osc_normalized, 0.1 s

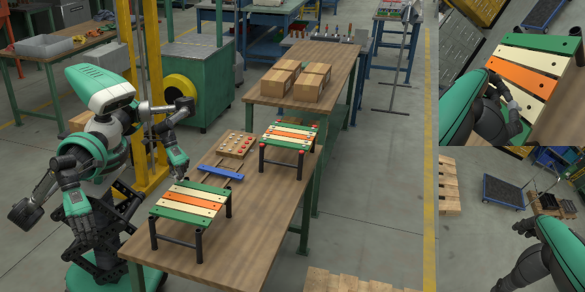R 287 -577 305, 0 1 -100, 70 -72 0, 96, tips 15 -12 123, 21 106 124, 4 106 125, -13 107 122, -28 104 102. L 420 -100 207, 0 0 -100, -77 64 0, 5, tips 18 -32 106, 18 -60 108, 7 -45 63, -10 -43 56, -22 -42 51. Base. Camera 948 -1514 1179, -21 85 -48, 97 23 -2

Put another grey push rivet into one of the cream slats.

[0.000, 0.000, 0.000, 0.000, 0.000, 0.000, -1.00, 0.000, 0.000, 0.000, 0.000, 0.000, 0.000, 0.000, 0.000, 0.000, 0.000, 0.000, 0.000, 0.000, 0.000, 0.000, -0.003, -0.005, -0.007, 0.000, 0.000, 0.000, 1.00, 0.000, 0.000, 0.000, 0.000, 0.000, 0.000, 0.000, 0.000, 0.000, 0.000, 0.000, 0.000, 0.000, 0.000, 0.000, 0.000, 0.000, 0.000]
